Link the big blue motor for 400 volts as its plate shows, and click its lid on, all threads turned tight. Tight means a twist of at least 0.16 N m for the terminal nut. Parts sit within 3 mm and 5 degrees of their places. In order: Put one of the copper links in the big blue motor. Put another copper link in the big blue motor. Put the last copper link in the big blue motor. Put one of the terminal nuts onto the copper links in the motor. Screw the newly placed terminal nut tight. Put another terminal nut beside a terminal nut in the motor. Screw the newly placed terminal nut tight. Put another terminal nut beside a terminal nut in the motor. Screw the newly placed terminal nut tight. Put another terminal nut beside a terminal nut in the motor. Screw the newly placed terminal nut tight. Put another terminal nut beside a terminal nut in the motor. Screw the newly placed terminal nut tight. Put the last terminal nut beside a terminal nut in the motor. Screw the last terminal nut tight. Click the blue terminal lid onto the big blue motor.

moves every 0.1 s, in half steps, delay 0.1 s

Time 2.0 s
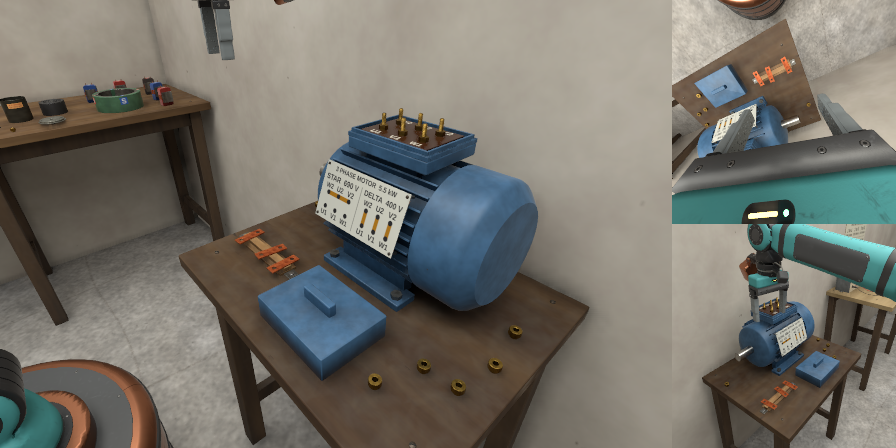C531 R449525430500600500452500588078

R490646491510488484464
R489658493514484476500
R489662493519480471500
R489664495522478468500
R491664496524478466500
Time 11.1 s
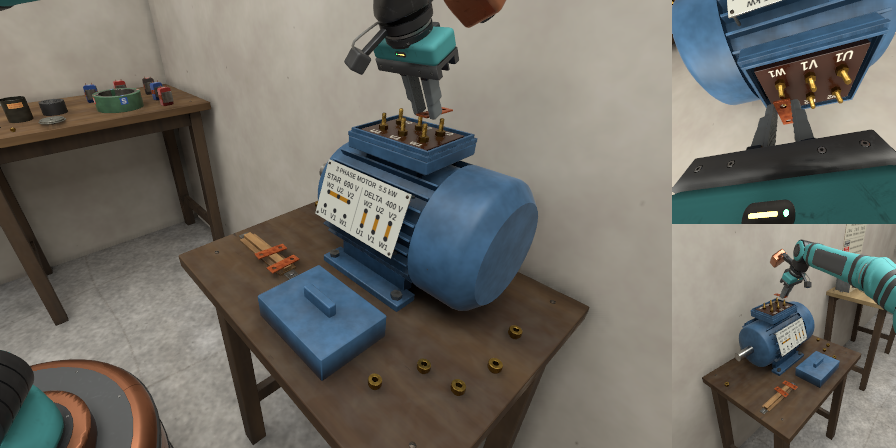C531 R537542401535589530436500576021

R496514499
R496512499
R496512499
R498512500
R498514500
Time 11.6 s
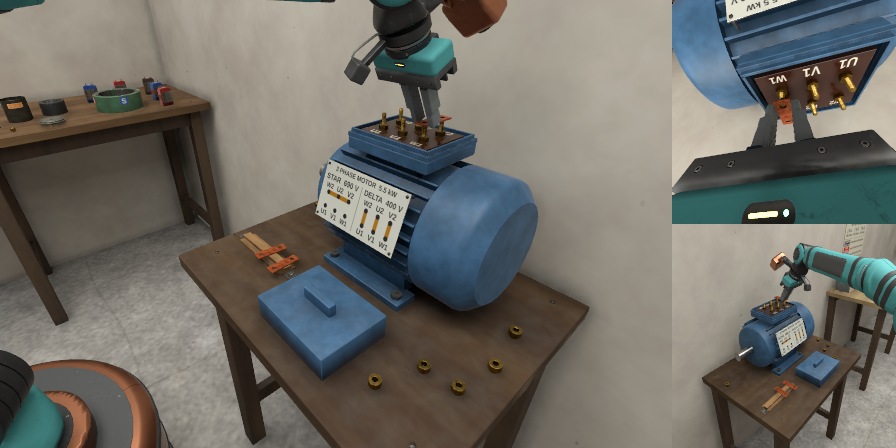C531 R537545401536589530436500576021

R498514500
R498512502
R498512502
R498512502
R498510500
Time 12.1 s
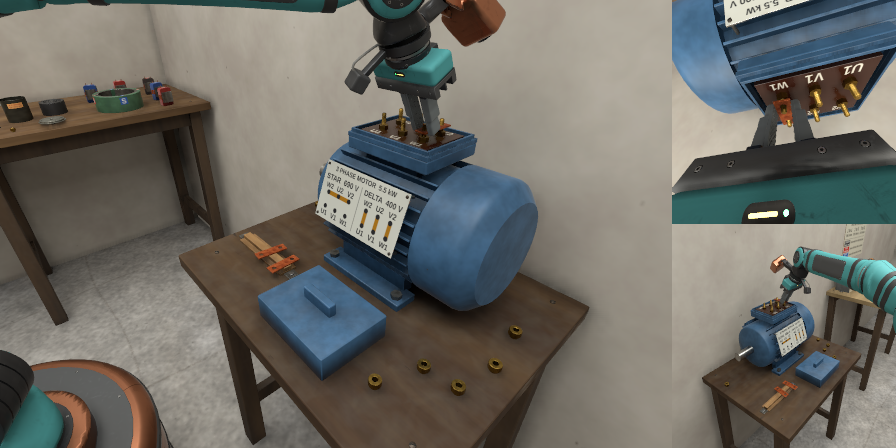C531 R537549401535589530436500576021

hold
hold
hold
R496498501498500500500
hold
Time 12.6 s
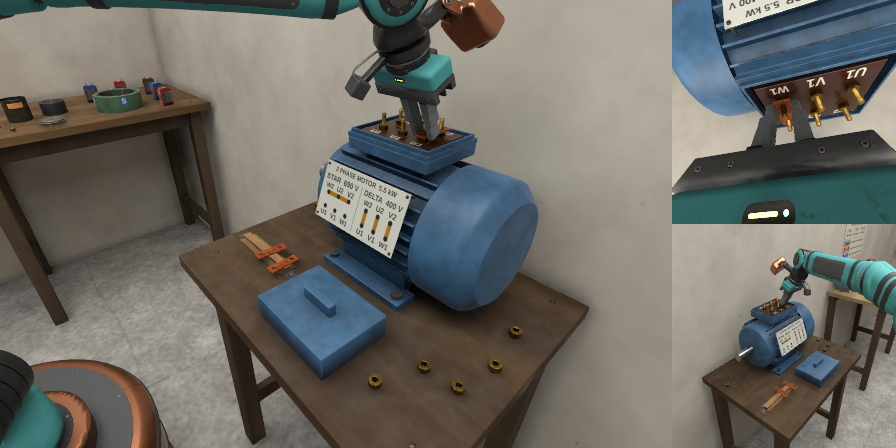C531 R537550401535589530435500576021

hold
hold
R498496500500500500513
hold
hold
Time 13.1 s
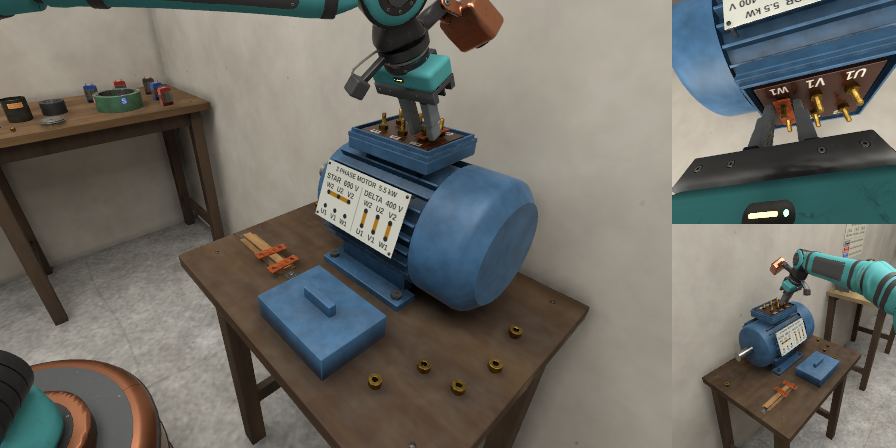C531 R537550401535589529435501576034

hold
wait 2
R498476502
R492458500
R461450499
R421462496502502500500
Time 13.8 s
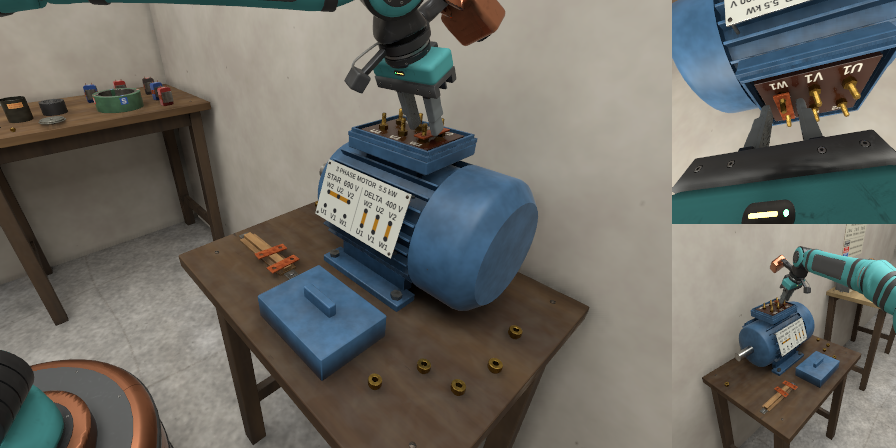C531 R536547401535589529435500576034

R380492495
R355522496500504498500
R346550500500506500500
R345570506500508500500
R350584511500508500500
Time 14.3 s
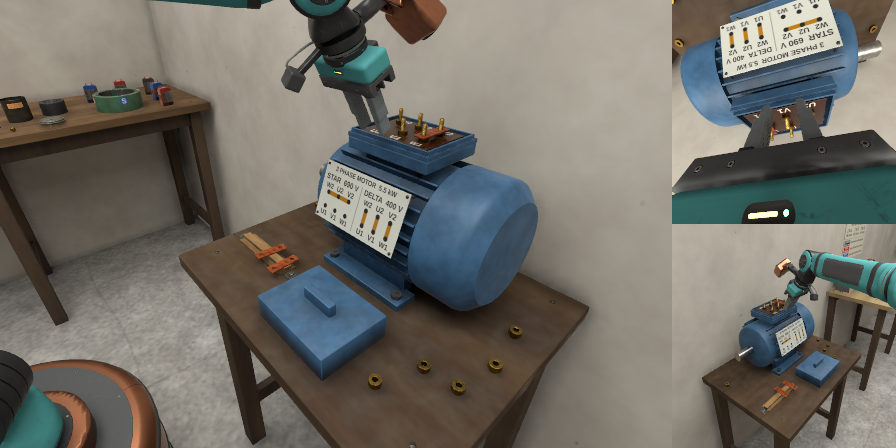C531 R513549400537588529437500578034

R357594515500508500500
R367604519500508500500
R376614523500508500500
R385624527500508500500
R393630529500508500500
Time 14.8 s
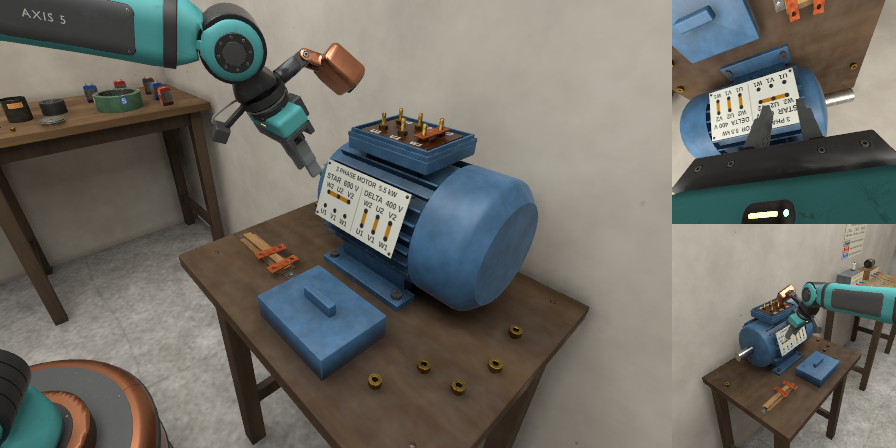C531 R486569404539588527442500582034

R398634532
R404634534502506500500
R406630534
R413624532
R428602527
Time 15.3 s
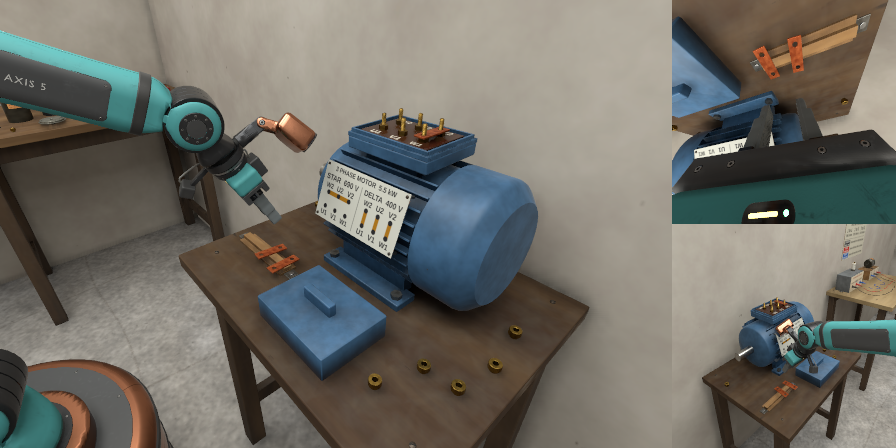C531 R467595410540588526446500584034

R445576518
R467542511
R483520504
hold
hold
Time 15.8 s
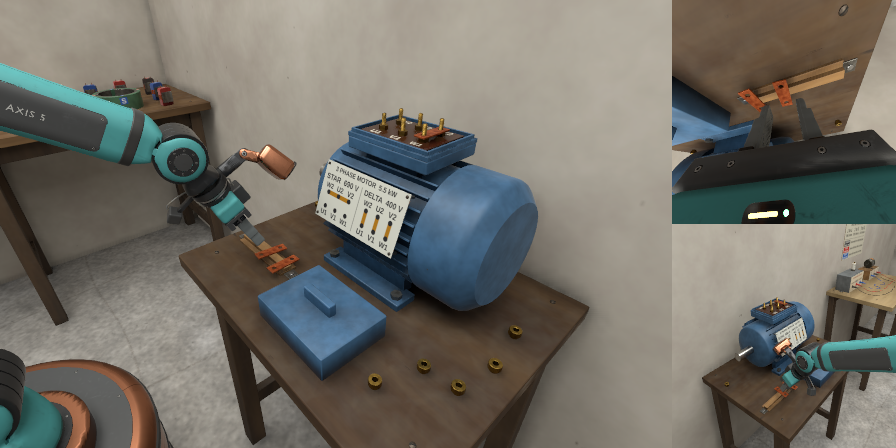C531 R458608414540588526446500584034

hold
hold
hold
hold
R500498498
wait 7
R503514503
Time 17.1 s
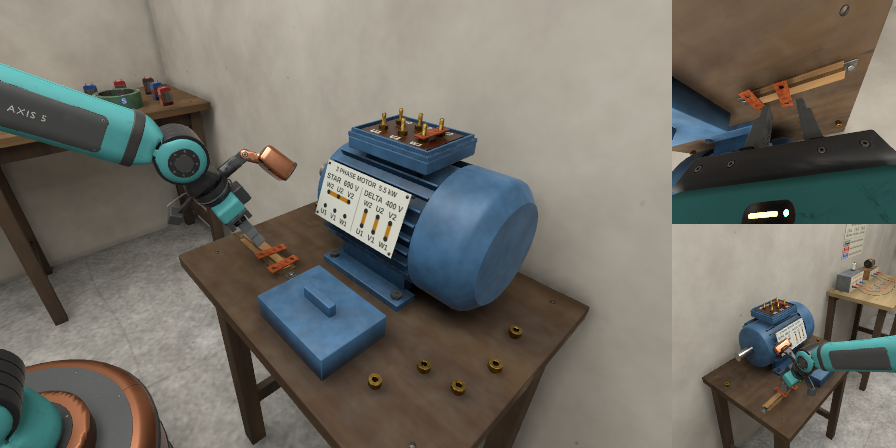C531 R458608414540588526446500584034

R507530504
R511546507500498500500
R511552507
R507546506
R505536503
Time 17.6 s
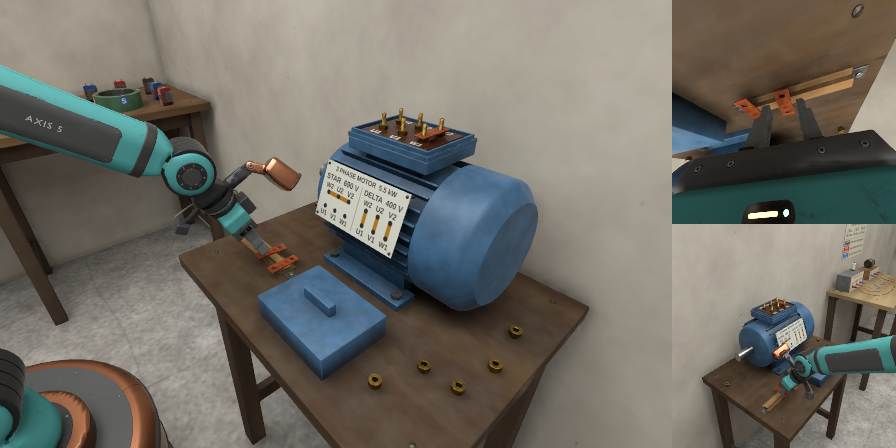C531 R460615415539588526445500584034

hold
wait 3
R498498500500500500466
hold
hold
hold
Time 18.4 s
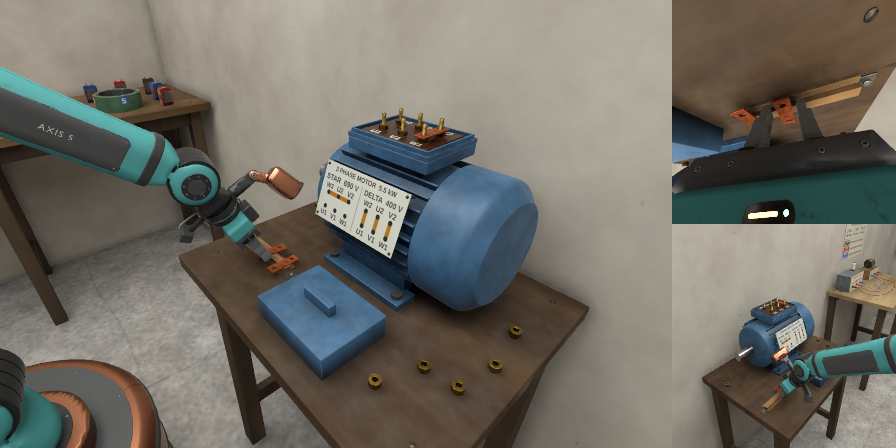C531 R461619415540588526445500584034

hold
hold
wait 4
R498476498
R500450498
R512410494
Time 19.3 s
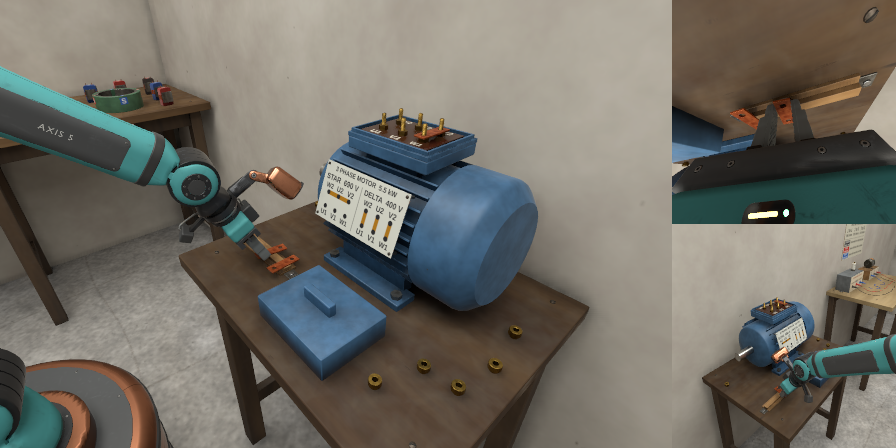C531 R461619415539588526445500584021

R523380491
R534356485500498500500
R539344482500496500500
R541338481
R543338481500496500500
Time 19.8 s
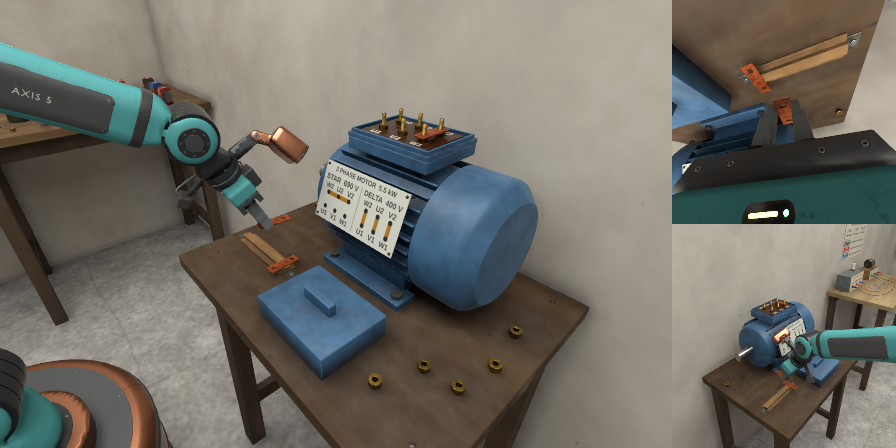C531 R465597413539588527444500583021

R545338482500494500500
R547338482
R555342482500494498500
R568348483500494498500
R585360486500494498500
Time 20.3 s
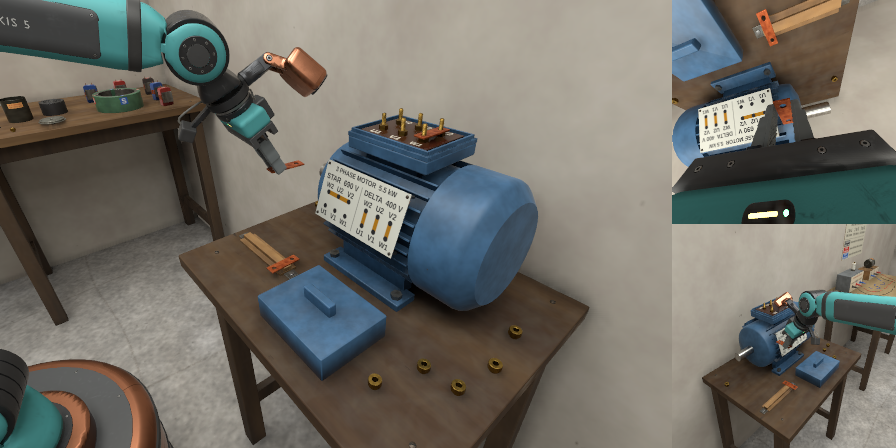C531 R474565410538588528441500581021

R605374489500494500500
R625398493500494500500
R642420497500494500500
R653448502
R661472506500496498500
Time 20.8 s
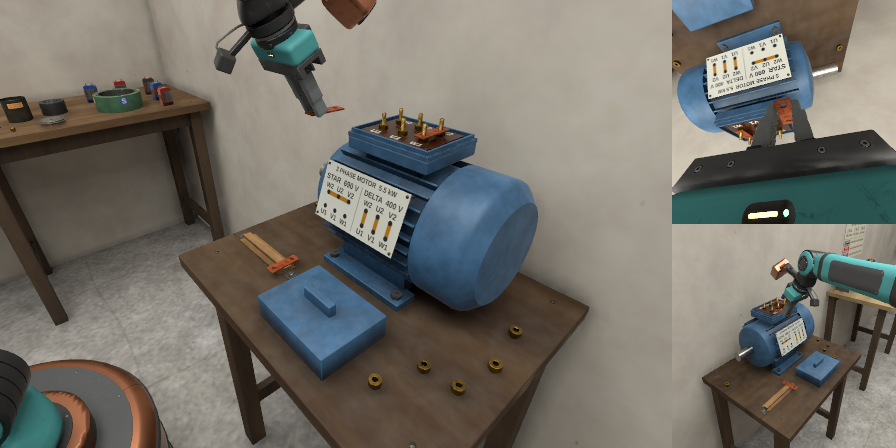C531 R495541408536588530438499578021

R658494509500496498500
R647510511
R613524509
R573532504
R534524502
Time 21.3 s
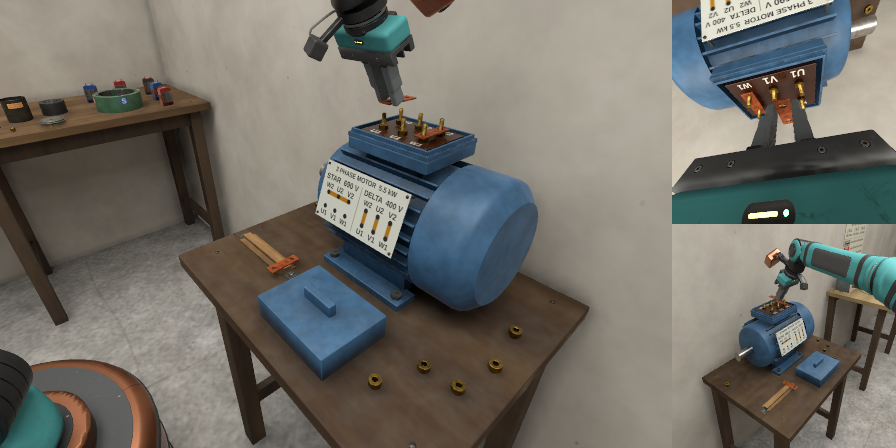C531 R525539409536588530436500577021

R512512501
hold
hold
hold
hold
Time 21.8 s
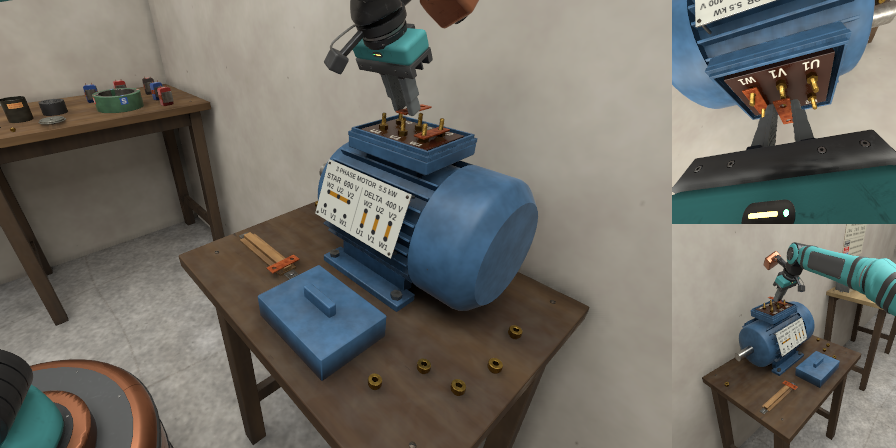C531 R530543409536588531436500577021

hold
hold
R496498501
hold
hold
R496496501
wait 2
R498500502
R498504502
R498510502498500502500
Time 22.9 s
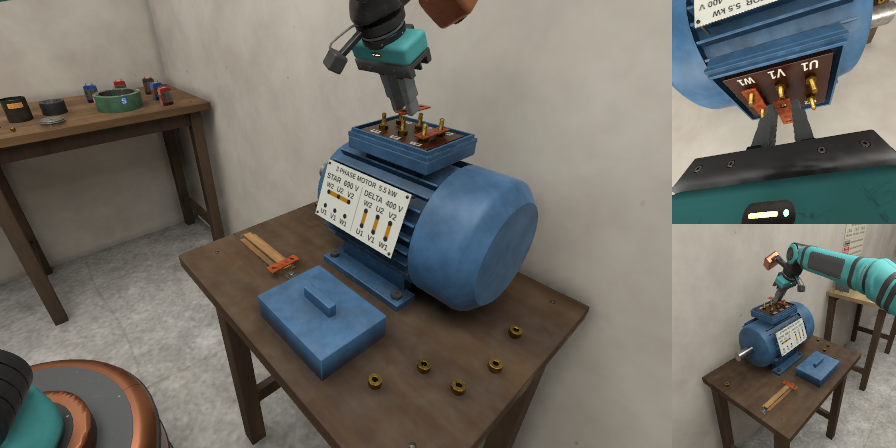C531 R530543410536588531436500577021

R498512500
R498512500
R498512500
R496512499
R496514499
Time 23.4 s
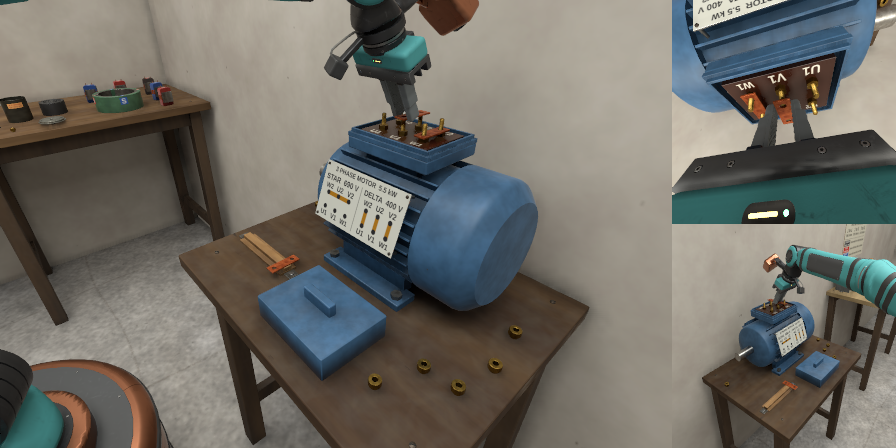C531 R530545410536589530436500577021

R498514500
R498512500
R498512500
R498512502
R498510502
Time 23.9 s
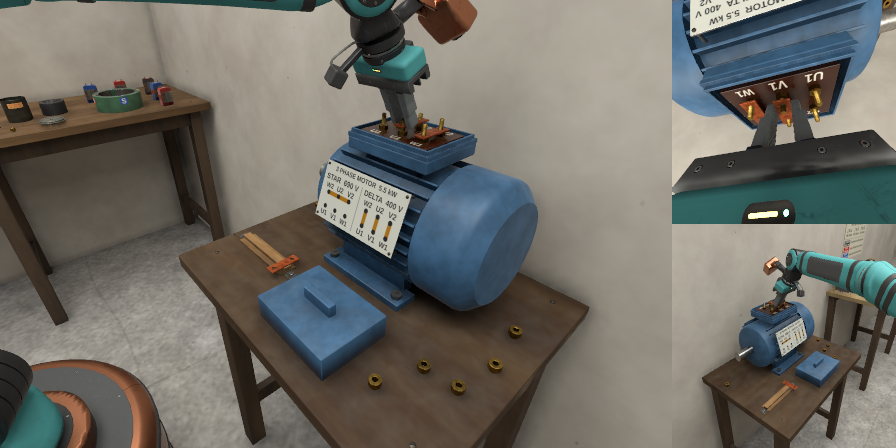C531 R530549410536589530436500577021

R498506502
hold
hold
R496498499500500500513
hold
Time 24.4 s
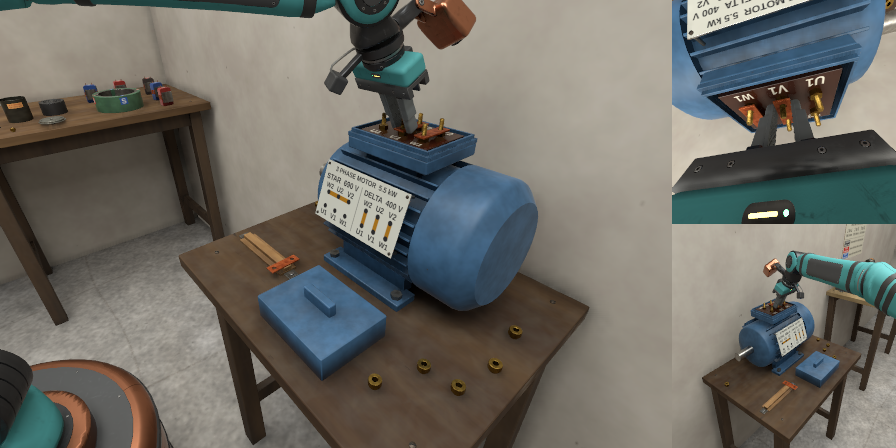C531 R530550410536589530436500577021

hold
hold
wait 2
R498478500
R494460501
R470452495
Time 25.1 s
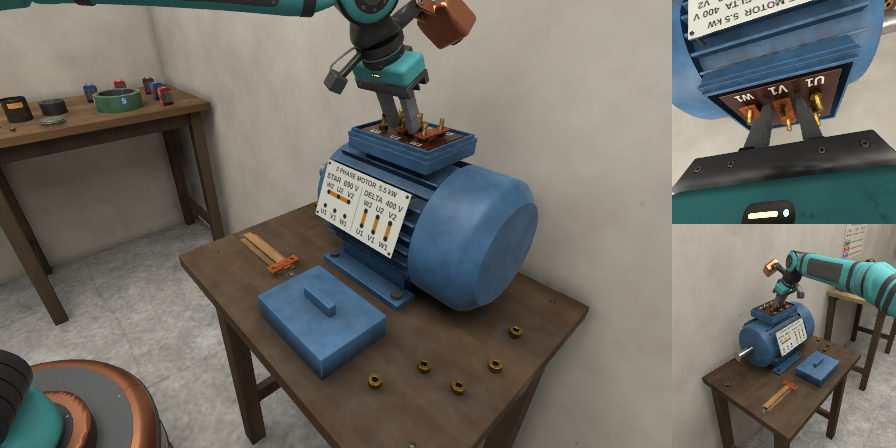C531 R530549410536589530436500577034

R438460492500498500500
R403488486502498498500
R377518482502496498500
R365550480502496498500
R363568481502496498500
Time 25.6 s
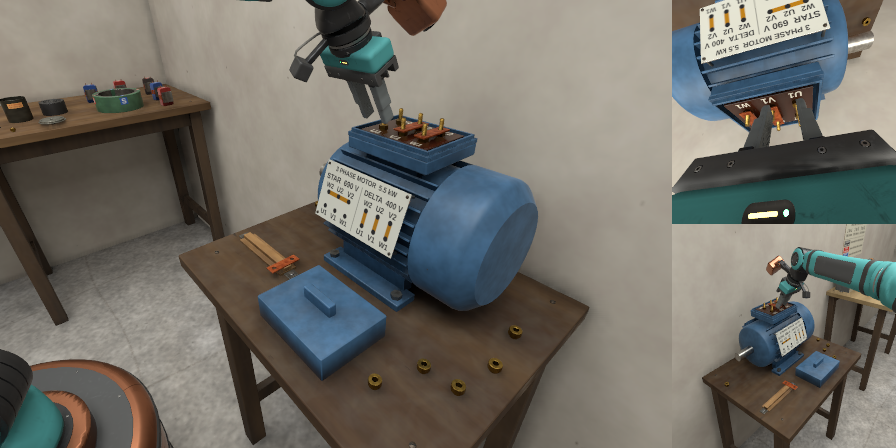C531 R515546408536588531435500576034

R371584481502494498500
R379596483503494497500
R391608483
R399618485500494498500
R410626488500494498500
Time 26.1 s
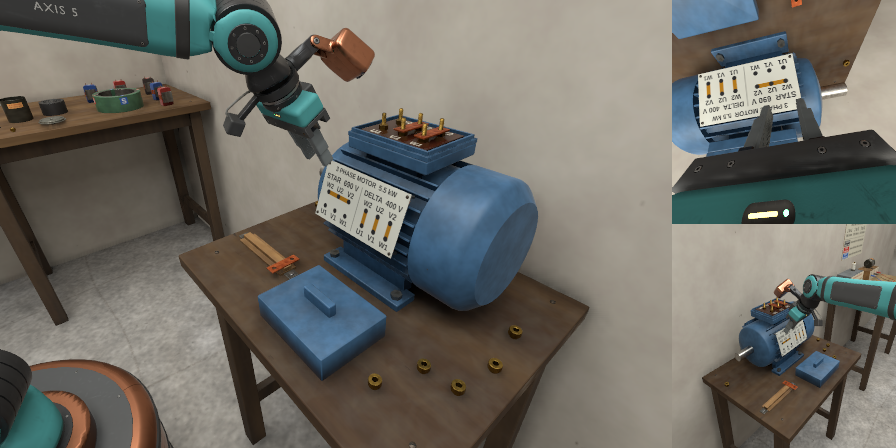C531 R491564404537587534432500574034

R418632490502494498500
R425634489502496498500
R427634489502496498500
R431630488
R437620490
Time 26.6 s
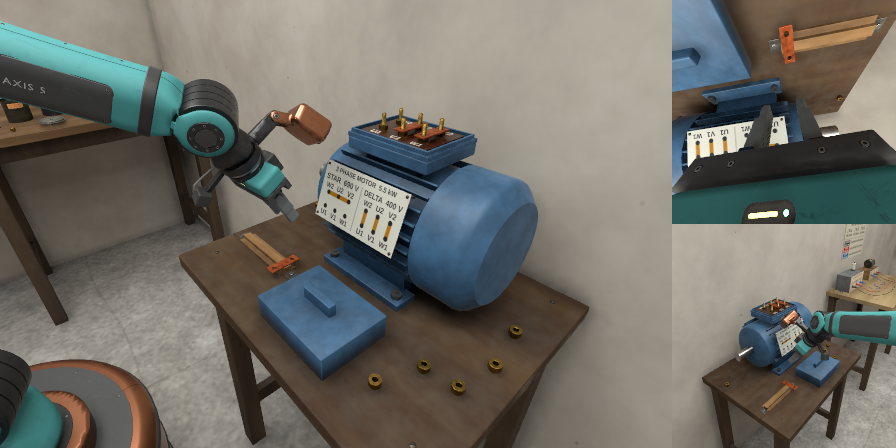C531 R475591402537586536430500571034

R449598490
R462572494
R476542497
hold
hold
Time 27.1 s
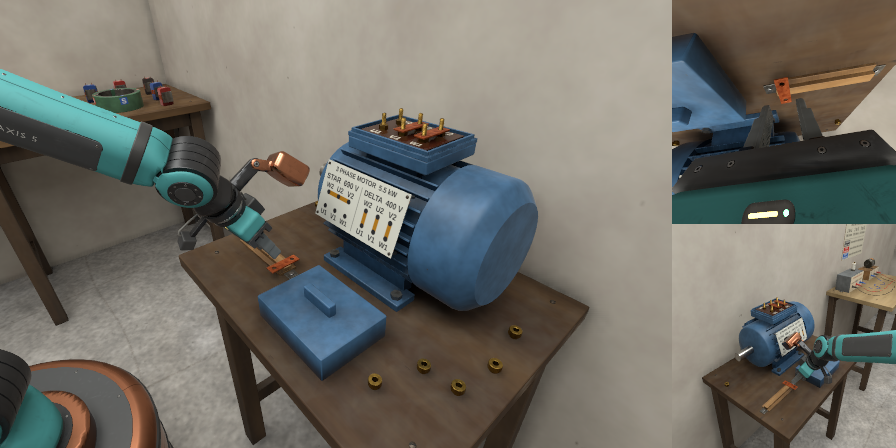C531 R467608401537586536429500571034

hold
hold
hold
hold
R500498498
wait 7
R503514505500504500500
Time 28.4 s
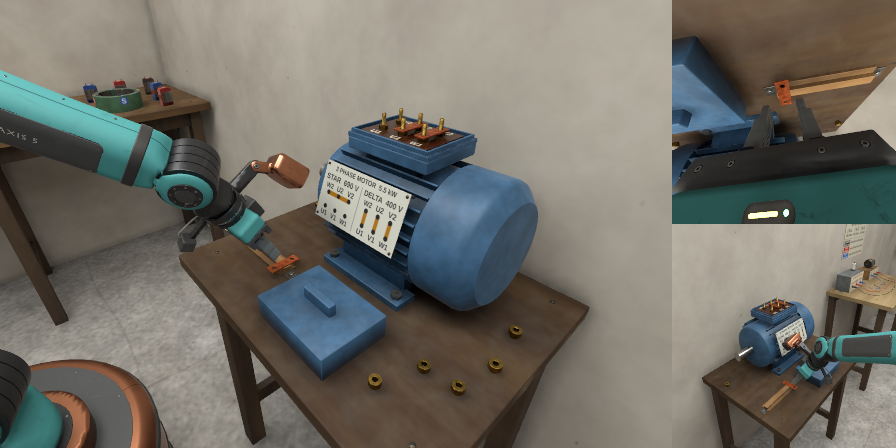C531 R467608401536586536429500571034

R506530510500508500500
R509546512500508500500
R509552512500508500500
R506546510
R505536507
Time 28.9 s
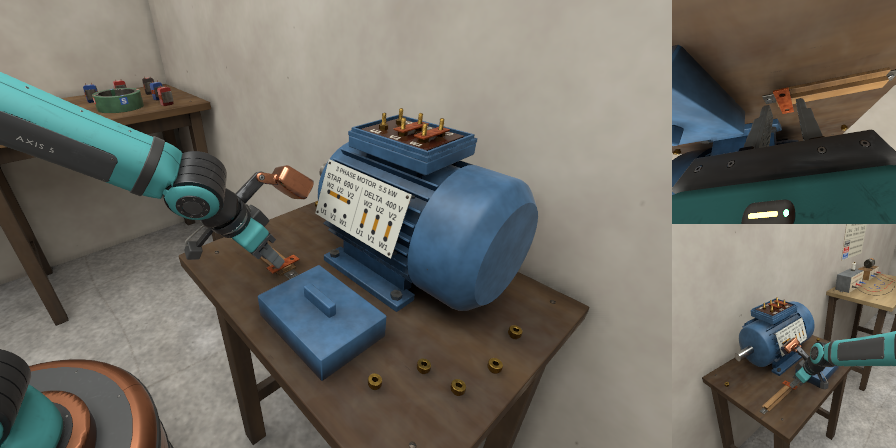C531 R468615403538586535433500574034

R502520502
hold
hold
hold
R498498500500500500466
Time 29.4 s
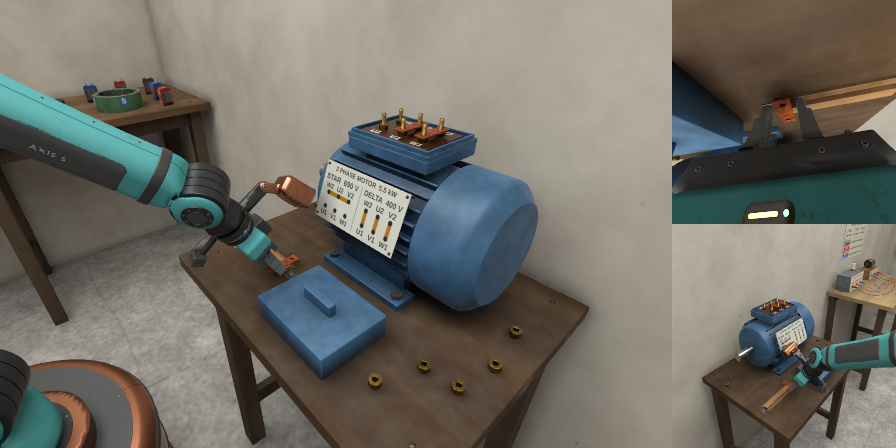C531 R469619403538586534433500574034

hold
hold
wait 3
R500478500
R500454500
R506416499
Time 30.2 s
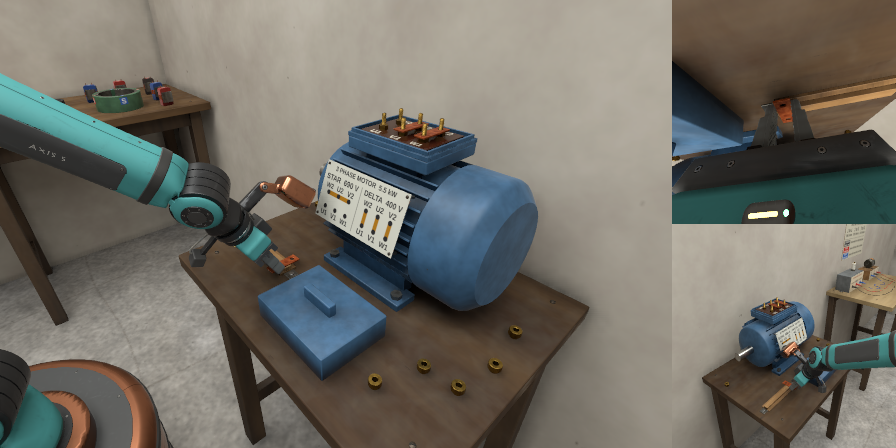C531 R469619403538586534433500574021

R513384499
R521360499
R525350498
R527344498500502498500
R527342498
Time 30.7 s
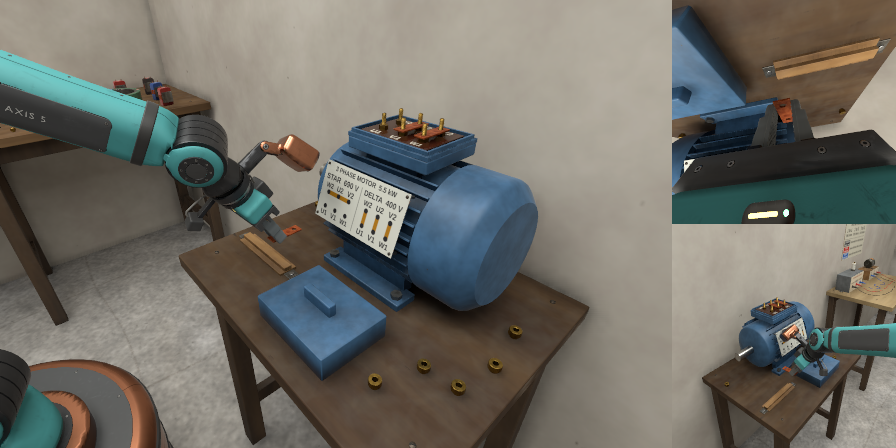C531 R472597403538586534433500574021

R529342498
R529342498500502500500
R534344502
R542346505500502500500
R557354511
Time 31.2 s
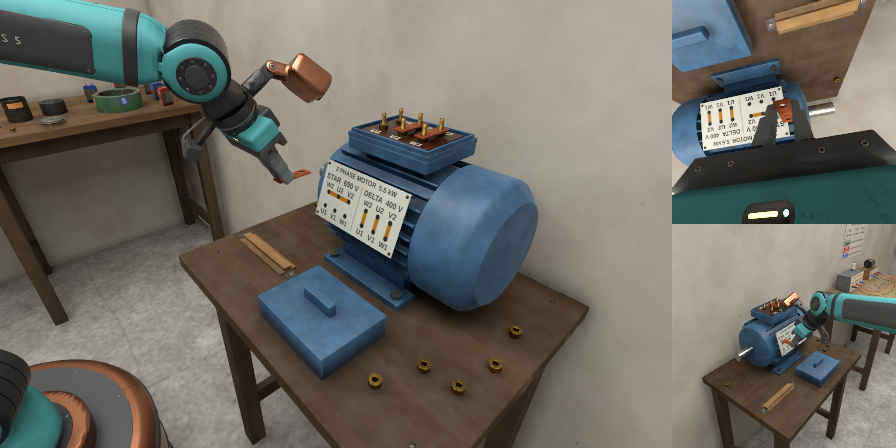C531 R478567403539586534434500575021

R574364519500502498500
R596386528
R615408536500502498500
R629440546
R638468552500502500500
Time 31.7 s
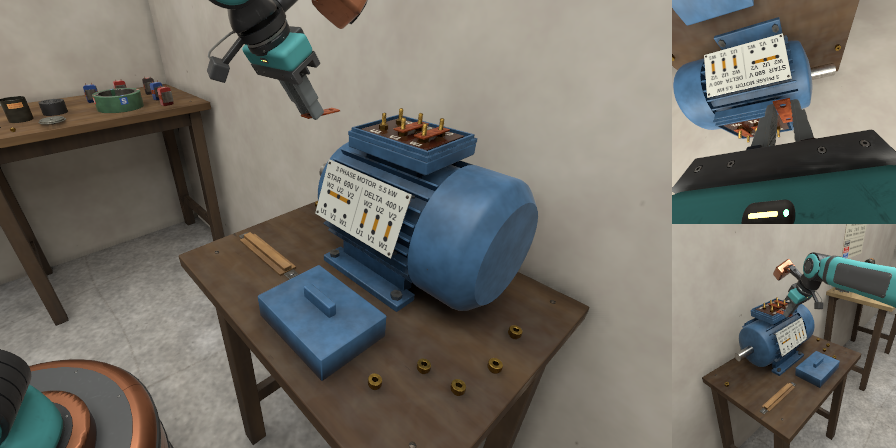C531 R493541407539586533435500576021

R636492553
R626510551
R594524538
R560530524
R526524512
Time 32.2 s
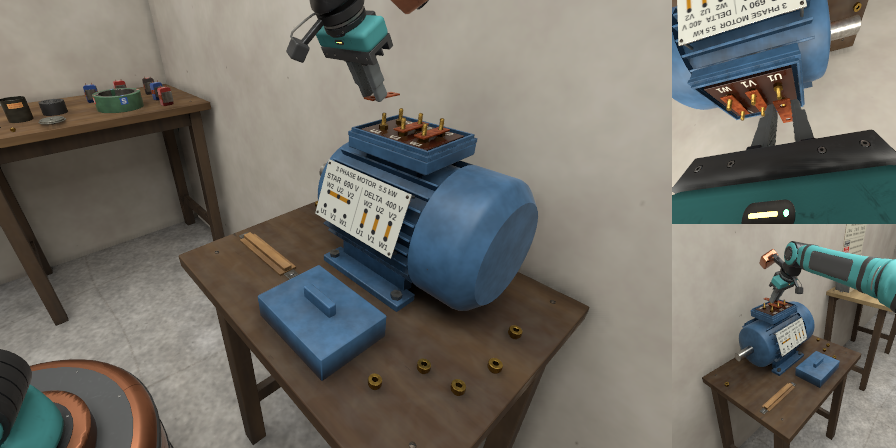C531 R519539417539586533436500577021

R509512504
hold
hold
hold
hold
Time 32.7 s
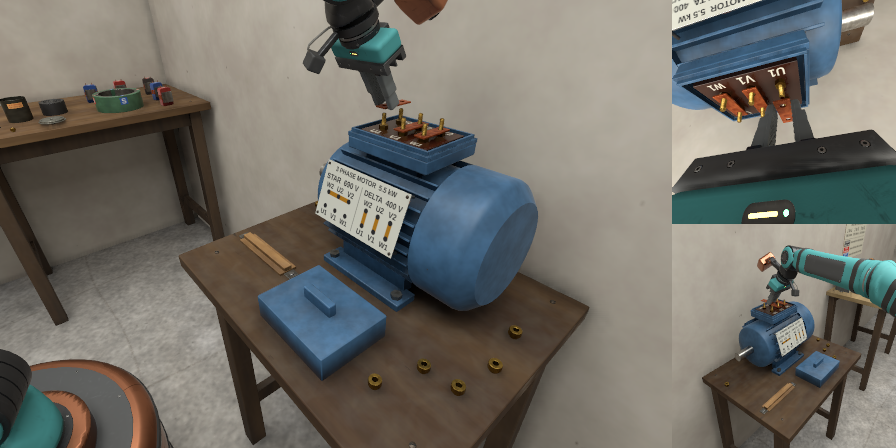C531 R523542418539586533436500577021

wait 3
R496500499
R496504499
R496508501500500502500
R498512502
R498514502
R498514500
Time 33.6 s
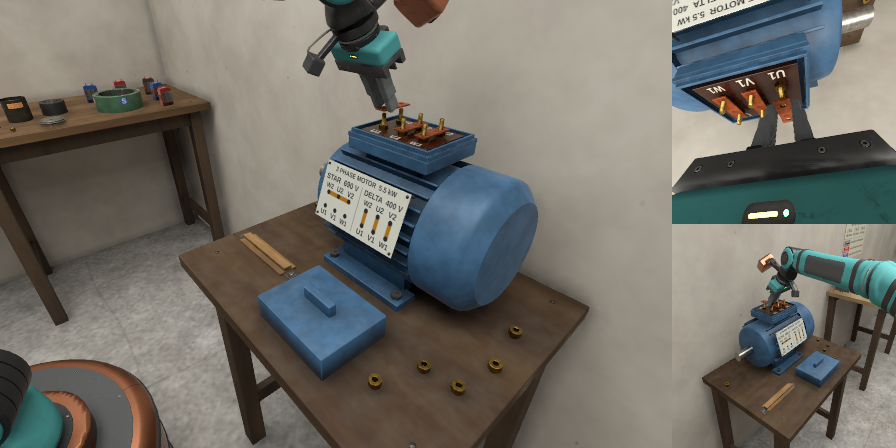C531 R522544418539586533436500577021

R496512499
R496512499
R498512500
R498512500
R498512500
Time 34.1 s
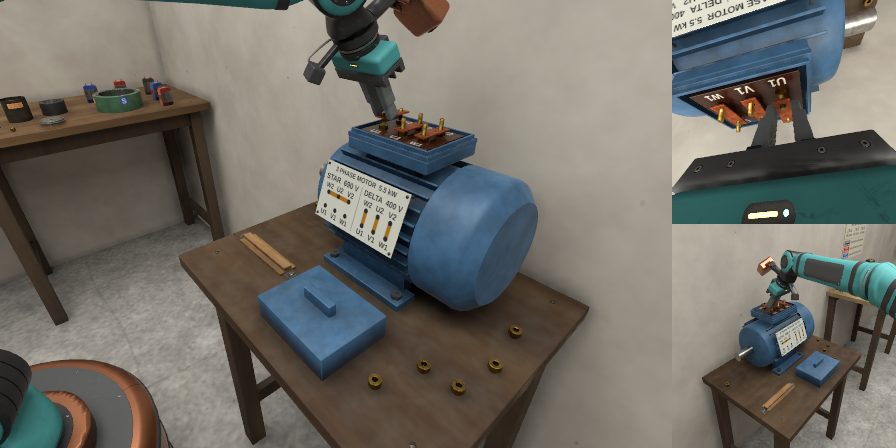C531 R522547418538586533436500577021

R498514500
R498512500
R498508500
hold
hold
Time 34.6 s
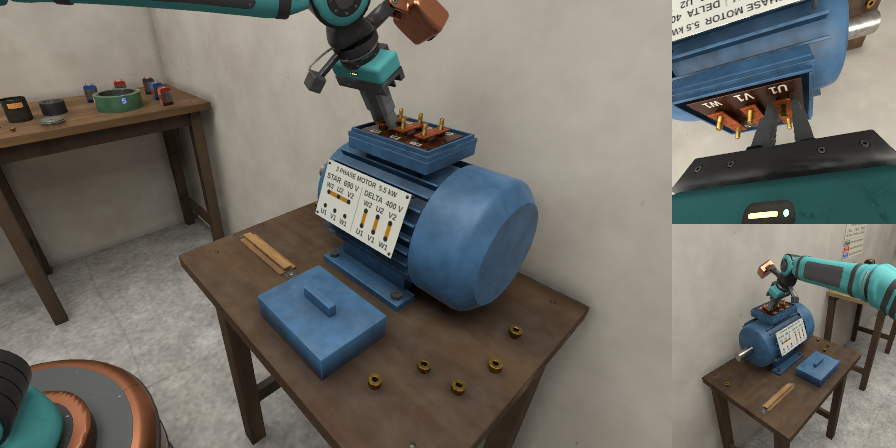C531 R522550418538586533436500577021

R498498500500500500513
hold
hold
hold
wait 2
R498478500
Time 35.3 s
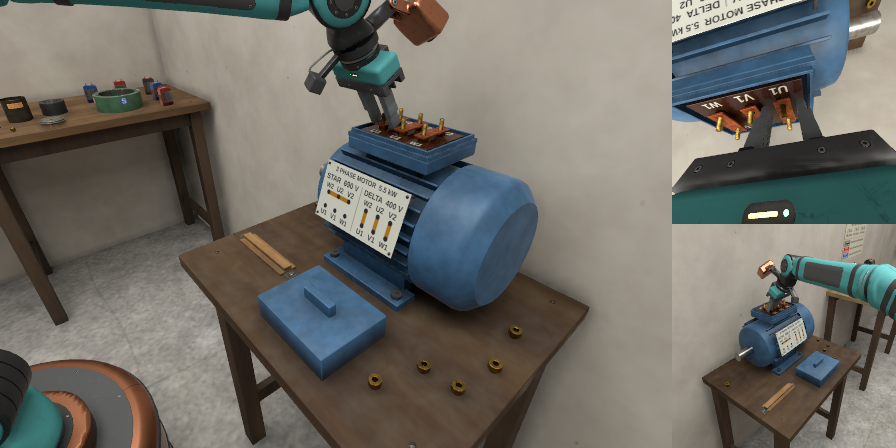C531 R523550418538586533436500577034

R497460495500500498497
R497450467500502498500
R497456432500506498500
R499480389500514500500
R500506363500522500500
